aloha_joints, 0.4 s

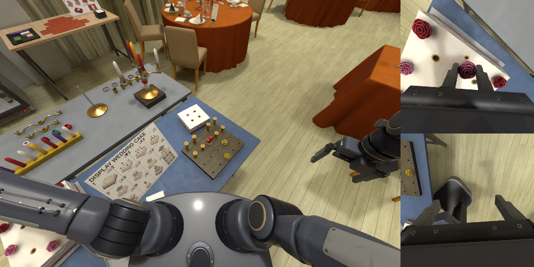R joints 13 -22 -22 114 -25 75 4, 198 -436 382, 0 0 -100, -57 -82 0, 110. L joints 71 48 -17 55 11 59 -5, 162 772 129, 0 1 -100, 98 -18 0, 34. Torso joints 579. Base. Head -1 56. Camera 42 0 829, 56 -2 -83, -3 -100 0
[1.247, 0.830, -0.301, 0.952, 0.190, 1.031, -0.093, 0.31, 0.229, -0.380, -0.392, 1.993, -0.442, 1.315, 0.071, 1.00, 0.579, 0.000, 0.000, 0.000, -0.026, 0.977]

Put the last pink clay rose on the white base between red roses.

[1.255, 0.865, -0.296, 0.943, 0.196, 1.006, -0.097, 0.26, 0.229, -0.380, -0.392, 1.993, -0.442, 1.315, 0.070, 1.00, 0.580, 0.000, 0.000, 0.000, -0.026, 0.977]
